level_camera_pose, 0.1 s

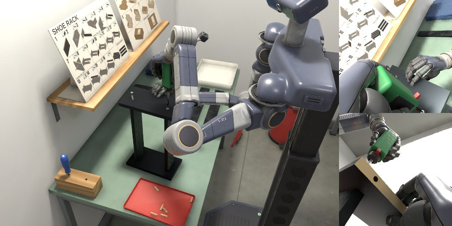R -43 724 1025, -69 0 -72, 1 -100 -1, 9, tips 14 33 124, 21 58 125, 3 58 125, -14 58 121, -29 57 109. L 0 572 942, 3 100 5, 56 2 -83, 35, tips 18 -22 124, 24 -74 126, 5 -71 125, -12 -63 121, -28 -68 109. Base. Camera 1093, 0 62 79, 100 0 0
R489681506431500428501400499009t500500500i500500500m500500500r500500500l500500500 L500643486503600505556502417035t500500500i500500500m500500500r500500500l500500500 B500500500

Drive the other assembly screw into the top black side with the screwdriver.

R489681506432500427500400500000t507546472i499475488m502485492r501496499l500495498 L500644486504600504564501423020t493452476i497532489m501513496r499500500
